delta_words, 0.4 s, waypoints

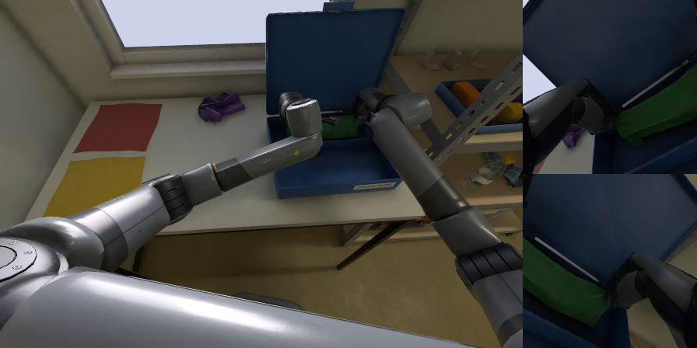R 307 492 570, -3 94 35, -8 -35 93, 0, tips 15 38 124, 24 51 125, 6 54 125, -13 48 121. L 96 494 554, -4 94 34, 9 34 -94, 0, tips 15 -37 124, 24 -50 125, 6 -51 125, -13 -48 121. Base. Head 10 56. Camera 1396, 0 83 56, 100 0 0

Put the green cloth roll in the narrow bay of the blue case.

R right 2 down 21 near 25 tipnear 2t505529487i499484493m500490495r500500500 L right 1 down 20 near 25 tipnear 1t505471488i498517492m500509495r500500500 B500500500
